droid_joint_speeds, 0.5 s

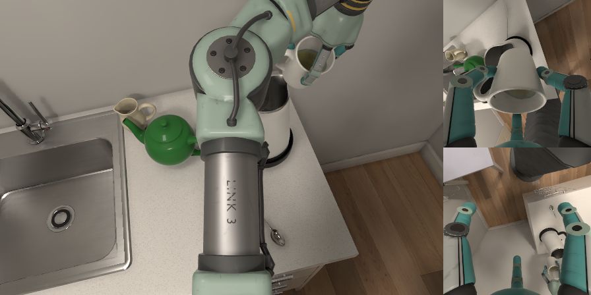R joints 119 8 -71 88 -118 146 123, 383 16 469, 0 0 -100, 0 100 0, 142, tips 0 -82 147, 71 41 147, -71 41 147. L joints 111 36 -104 60 -137 131 -68, 600 395 317, -2 27 -96, 75 -63 -19, 72, tips 0 44 146, 39 -23 146, -36 -22 146. Torso joints 488. Camera 112 255 790, 41 33 -85, 54 -84 -7

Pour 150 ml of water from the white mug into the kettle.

[0.00, 0.01, 0.00, 0.01, 0.00, 0.00, 0.00, 0.00, 0.000, 0.000, 0.000, 0.000, 0.000, 0.000, 0.000, 0.000, 0.000, -0.02, 0.02, -0.05, -0.18, -0.03, -0.16, -0.15, 0.60, 0.000, 0.000, 0.000, 0.000, 0.000, 0.000, 0.000, 0.000, 0.000, 0.000]
